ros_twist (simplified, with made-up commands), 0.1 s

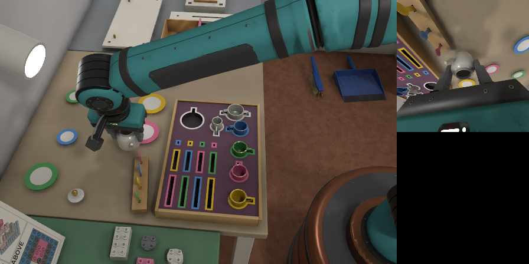R 795 -18 67, 0 -26 -97, 100 -2 1, 50. Camera 560 505 731, 8 -64 -77, -99 -12 0

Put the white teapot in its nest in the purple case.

twist: {linear: {x: -0.180, y: -0.129, z: 0.031}, angular: {x: 0.01, y: 0.02, z: -0.66}}
gripper: {position: 0.042}
